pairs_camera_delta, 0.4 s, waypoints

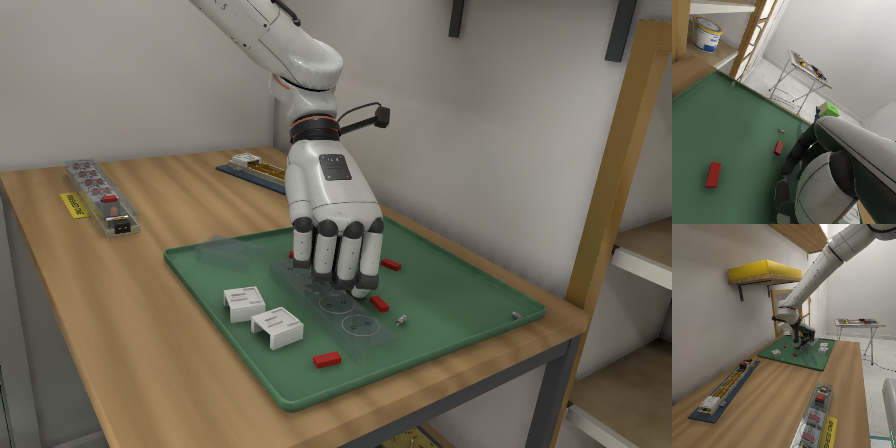R 7 88 735, -8 92 38, 36 38 -85, 1, tips 24 50 154, 26 83 156, 9 62 97, -14 57 87, -30 57 78. Camera 365, 8 -92 -38

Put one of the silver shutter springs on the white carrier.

position x=+2 y=-17 z=-7 rotation rx=-0.1 ry=-0.2 rz=+0.1 grip=-1 thumb thumb_x=+0 thumb_y=+2 thumb_z=-1 index index_x=+0 index_y=-3 index_z=-1 middle middle_x=+0 middle_y=+1 middle_z=-2 ring ring_x=+0 ring_y=+2 ring_z=-2 little little_x=+0 little_y=+0 little_z=-1
